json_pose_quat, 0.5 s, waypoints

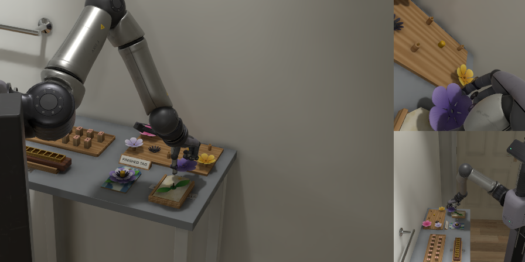R 277 -487 852, 0 0 -100, 63 -78 0, 37, tips 13 6 105, 12 73 105, 5 37 56, -8 35 50. Base. Camera -1149 -189 1753, 86 -20 -48, -19 -98 5
{"arm": {"position": [0.277, -0.487, 0.852], "rotation": [0.001, 0.943, 0.334, -0.002], "gripper": 0.037, "thumb": [0.013, 0.006, 0.105], "index": [0.012, 0.073, 0.105], "middle": [0.005, 0.037, 0.056], "ring": [-0.008, 0.035, 0.050]}, "base": [0.000, 0.000, 0.000]}

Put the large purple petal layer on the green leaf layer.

{"arm": {"position": [0.232, -0.454, 0.839], "rotation": [-0.001, 0.870, 0.493, 0.001], "gripper": 0.022, "thumb": [0.013, 0.010, 0.105], "index": [0.012, 0.068, 0.105], "middle": [0.005, 0.037, 0.055]}}
